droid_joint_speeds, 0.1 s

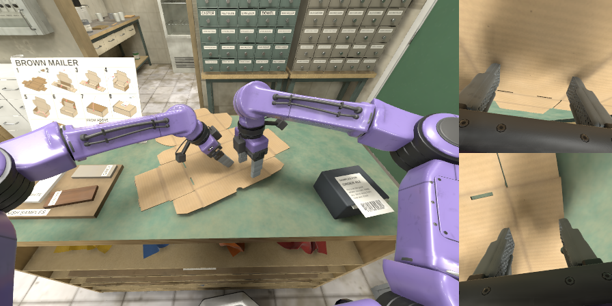R joints 115 38 78 101 -30 -114 -10, 470 -128 48, -6 -2 -100, -94 -33 7, 62. L joints 113 21 69 86 -44 -55 -1, 561 -56 21, 17 -51 -84, 95 32 0, 91. Torso joints 614. Base. Head -9 45. Camera 131 -13 453, 70 -11 -71, -16 -99 0

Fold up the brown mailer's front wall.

[-0.02, -0.04, -0.01, -0.05, 0.00, 0.00, -0.01, 0.34, -0.03, 0.00, 0.01, -0.03, 0.01, -0.01, -0.03, 0.03, 0.001, 0.000, 0.000, 0.00, 0.00, 0.00]
